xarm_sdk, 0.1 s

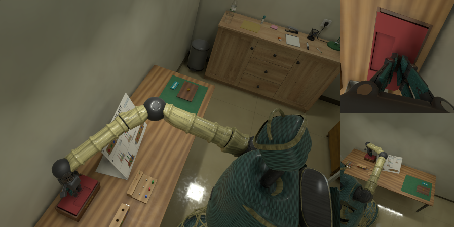R 834 175 92, -5 -4 -100, 100 -3 -5, 11. Base. Camera 351 550 1315, 14 -65 -74, -93 -34 13
arm.set_servo_cartesian([834.1, 175.3, 92.3, -177.3, 2.3, 88.5])
arm.set_gripper_position(87)
base.move(0.0, 0.0, 0.0)

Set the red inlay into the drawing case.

arm.set_servo_cartesian([836.6, 178.3, 90.9, -178.0, 2.0, 88.5])
arm.set_gripper_position(0)
base.move(0.1, 0.1, 0.0)
